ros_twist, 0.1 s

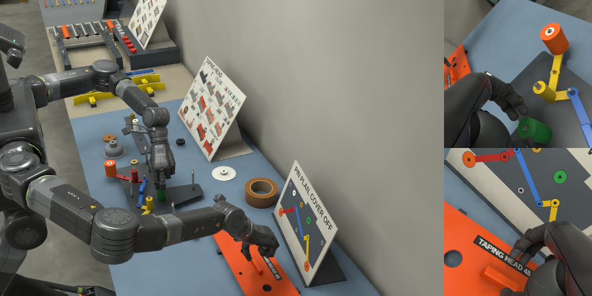R 579 -440 73, 0 0 -100, 100 0 0, 38, tips 15 20 124, 24 73 125, 6 74 125, -10 40 66, -21 39 60. L 403 -45 97, 2 0 -100, 18 98 0, 28, tips 15 -24 124, 24 -66 125, 6 -67 125, -10 -43 56, -22 -42 51. Base. Camera 128 -1243 1063, 32 76 -56, 92 -38 1

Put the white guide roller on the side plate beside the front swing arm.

right_twist: {linear: {x: 0.000, y: 0.000, z: 0.000}, angular: {x: 0.00, y: 0.00, z: 0.00}}
right_gripper: {position: 0.039}
right_thumb: {thumb_x: 0.000, thumb_y: 0.000, thumb_z: 0.000}
right_index: {index_x: 0.000, index_y: 0.000, index_z: 0.000}
right_middle: {middle_x: 0.000, middle_y: 0.000, middle_z: 0.000}
right_ring: {ring_x: 0.000, ring_y: 0.000, ring_z: 0.000}
right_little: {little_x: 0.000, little_y: 0.000, little_z: 0.000}
left_twist: {linear: {x: 0.009, y: 0.134, z: 0.143}, angular: {x: -0.02, y: 0.01, z: 0.28}}
left_gripper: {position: 0.048}
left_thumb: {thumb_x: 0.000, thumb_y: 0.029, thumb_z: 0.000}
left_index: {index_x: -0.001, index_y: -0.038, index_z: 0.000}
left_middle: {middle_x: 0.000, middle_y: -0.036, middle_z: 0.000}
left_ring: {ring_x: 0.000, ring_y: 0.006, ring_z: 0.026}
left_little: {little_x: 0.005, little_y: 0.006, little_z: 0.021}
cmd_vel: {linear: {x: 0.000, y: 0.000}, angular: {z: 0.00}}
